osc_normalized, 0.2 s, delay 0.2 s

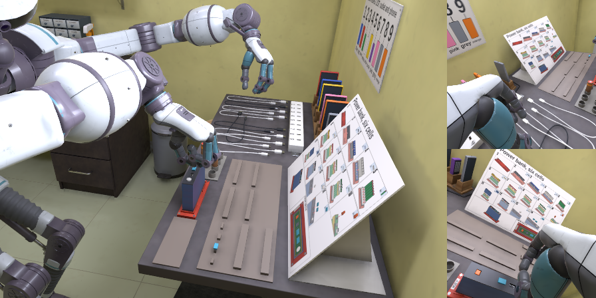R 683 -38 123, 6 -1 -100, 99 -14 6, 0, tips 24 48 133, 28 66 135, 9 54 87. L 757 446 170, -17 -26 -95, -84 54 0, 30, tips 21 -32 153, 30 -83 155, 6 -83 154. Base. Camera 855 -712 578, -14 86 -50, 98 18 4

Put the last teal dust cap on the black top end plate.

[0.132, -0.231, -0.082, 0.005, 0.018, 0.009, 0.91, 0.000, 0.000, 0.000, 0.000, 0.000, 0.000, 0.000, 0.000, 0.016, 0.000, 0.000, 0.000, 0.000, 0.000, 0.000, 0.49, 0.000, 0.000, 0.000, 0.000, 0.000, 0.000, 0.000, 0.000, 0.000, 0.000, 0.000, 0.000]
